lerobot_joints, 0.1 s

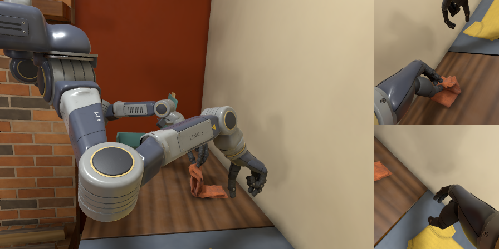R joints 91 67 -84 101 53 -65 26, 460 -455 932, 0 0 -100, 95 -30 0, 48, tips 15 15 124, 24 78 125, 7 78 125, -10 40 66, -22 39 59. L joints -6 57 -59 65 50 -51 -4, 534 -196 909, 10 -16 -98, -47 86 -19, 2, tips 15 -35 125, 25 -51 126, 6 -52 126, -10 -42 58, -22 -41 52. Torso joints 585. Base. Camera -106 -829 1270, 65 72 -24, 75 -65 8
{"right_j1.pos": 91.3, "right_j2.pos": 66.7, "right_j3.pos": -84.3, "right_j4.pos": 100.5, "right_j5.pos": 52.5, "right_j6.pos": -65.3, "right_j7.pos": 25.8, "right_grip.pos": 50, "right_thumb_x.pos": 15.1, "right_thumb_y.pos": 15.0, "right_thumb_z.pos": 124.4, "right_index_x.pos": 24.1, "right_index_y.pos": 78.4, "right_index_z.pos": 125.2, "right_middle_x.pos": 6.6, "right_middle_y.pos": 78.4, "right_middle_z.pos": 125.2, "right_ring_x.pos": -9.8, "right_ring_y.pos": 40.4, "right_ring_z.pos": 66.0, "right_little_x.pos": -21.6, "right_little_y.pos": 38.9, "right_little_z.pos": 59.4, "left_j1.pos": -6.1, "left_j2.pos": 56.9, "left_j3.pos": -59.3, "left_j4.pos": 64.6, "left_j5.pos": 49.6, "left_j6.pos": -50.9, "left_j7.pos": -4.5, "left_grip.pos": 2, "left_thumb_x.pos": 15.0, "left_thumb_y.pos": -35.0, "left_thumb_z.pos": 125.3, "left_index_x.pos": 24.8, "left_index_y.pos": -50.9, "left_index_z.pos": 125.8, "left_middle_x.pos": 6.2, "left_middle_y.pos": -52.3, "left_middle_z.pos": 126.4, "left_ring_x.pos": -9.8, "left_ring_y.pos": -42.1, "left_ring_z.pos": 57.5, "left_little_x.pos": -21.8, "left_little_y.pos": -40.8, "left_little_z.pos": 52.2, "t1.pos": 585.0, "forward.pos": 0.0, "left.pos": 0.0, "turn_left.pos": 0.0}

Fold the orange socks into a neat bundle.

{"right_j1.pos": 91.3, "right_j2.pos": 66.7, "right_j3.pos": -84.3, "right_j4.pos": 100.5, "right_j5.pos": 52.5, "right_j6.pos": -65.3, "right_j7.pos": 25.8, "right_grip.pos": 51, "right_thumb_x.pos": 15.3, "right_thumb_y.pos": 14.8, "right_thumb_z.pos": 124.3, "right_index_x.pos": 24.1, "right_index_y.pos": 78.5, "right_index_z.pos": 125.1, "right_middle_x.pos": 6.6, "right_middle_y.pos": 78.5, "right_middle_z.pos": 125.1, "right_ring_x.pos": -9.9, "right_ring_y.pos": 40.4, "right_ring_z.pos": 65.4, "right_little_x.pos": -21.3, "right_little_y.pos": 39.4, "right_little_z.pos": 58.9, "left_j1.pos": -0.2, "left_j2.pos": 49.9, "left_j3.pos": -60.8, "left_j4.pos": 70.0, "left_j5.pos": 47.8, "left_j6.pos": -48.0, "left_j7.pos": -7.3, "left_grip.pos": 0, "left_thumb_x.pos": 15.8, "left_thumb_y.pos": -47.4, "left_thumb_z.pos": 121.6, "left_index_x.pos": 23.1, "left_index_y.pos": -45.6, "left_index_z.pos": 123.9, "left_middle_x.pos": 5.8, "left_middle_y.pos": -47.0, "left_middle_z.pos": 123.9, "left_ring_x.pos": -9.9, "left_ring_y.pos": -42.3, "left_ring_z.pos": 57.4, "left_little_x.pos": -21.4, "left_little_y.pos": -40.7, "left_little_z.pos": 52.2, "t1.pos": 585.0, "forward.pos": 0.0, "left.pos": -0.3, "turn_left.pos": 0.0}
